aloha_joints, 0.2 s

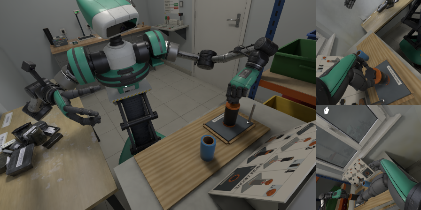R joints 21 60 8 133 -96 49 -85, 470 -147 344, 17 98 -12, 95 -19 -24, 96, tips 15 -12 123, 21 106 124, 4 106 125, -13 107 122, -28 104 102. L joints 62 55 -22 74 95 -107 -68, 511 383 178, 0 0 -100, -16 99 0, 21, tips 15 -22 124, 15 -72 125, 6 -45 63, -10 -43 56, -22 -42 51. Torso joints 228. Camera 909 -77 591, -77 22 -60, 36 92 -13
[1.075, 0.959, -0.377, 1.288, 1.662, -1.865, -1.180, 0.22, 0.015, -0.022, 0.124, 0.015, -0.072, 0.125, 0.006, -0.045, 0.063, -0.010, -0.043, 0.056, -0.022, -0.042, 0.051, 0.364, 1.049, 0.139, 2.321, -1.684, 0.853, -1.482, 1.00, 0.015, -0.012, 0.123, 0.021, 0.106, 0.124, 0.004, 0.106, 0.125, -0.013, 0.107, 0.122, -0.028, 0.104, 0.102, 0.228]

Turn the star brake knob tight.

[1.152, 0.940, -0.461, 1.215, 1.690, -1.924, -1.301, 0.06, 0.017, -0.047, 0.117, 0.018, -0.050, 0.119, 0.006, -0.044, 0.063, -0.010, -0.044, 0.056, -0.021, -0.042, 0.051, 0.364, 1.049, 0.140, 2.320, -1.682, 0.854, -1.483, 1.00, 0.015, -0.012, 0.123, 0.021, 0.106, 0.124, 0.004, 0.106, 0.125, -0.013, 0.107, 0.122, -0.028, 0.104, 0.102, 0.227]
